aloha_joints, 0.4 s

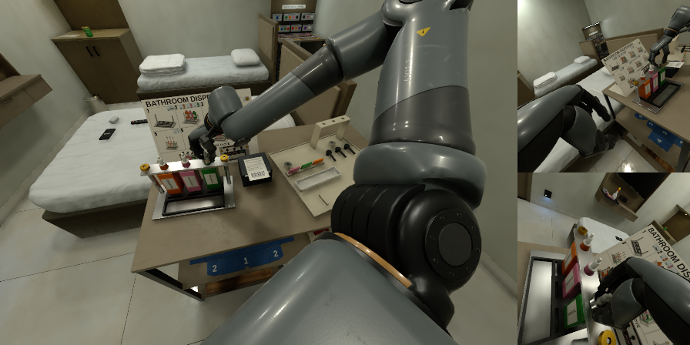R joints 126 79 -138 128 63 -27 64, 556 -174 170, -1 0 -100, 92 38 -1, 26, tips 16 26 124, 26 70 125, 6 68 124, -14 43 56. L joints 62 74 -33 69 121 -86 -28, 616 355 304, -16 -30 -94, -68 72 -12, 12, tips 17 -26 124, 25 -67 125, 6 -44 75, -13 -40 66. Torso joints 611. Base. Head -38 48. Camera 112 -49 564, 53 -41 -74, -62 -79 0
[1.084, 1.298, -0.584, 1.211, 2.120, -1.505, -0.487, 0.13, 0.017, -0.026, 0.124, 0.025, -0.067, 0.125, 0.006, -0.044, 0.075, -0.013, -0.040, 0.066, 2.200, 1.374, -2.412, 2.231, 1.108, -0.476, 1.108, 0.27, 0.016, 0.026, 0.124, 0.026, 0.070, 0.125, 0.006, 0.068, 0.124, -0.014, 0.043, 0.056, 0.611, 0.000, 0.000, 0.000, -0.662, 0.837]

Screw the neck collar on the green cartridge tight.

[1.085, 1.298, -0.584, 1.210, 2.119, -1.506, -0.488, 0.13, 0.017, -0.026, 0.124, 0.026, -0.066, 0.125, 0.006, -0.043, 0.075, -0.013, -0.040, 0.066, 2.026, 1.243, -2.133, 2.258, 1.051, -1.126, 1.965, 0.12, 0.019, 0.044, 0.119, 0.025, 0.060, 0.123, 0.006, 0.061, 0.122, -0.013, 0.043, 0.056, 0.610, 0.000, 0.000, 0.000, -0.662, 0.837]
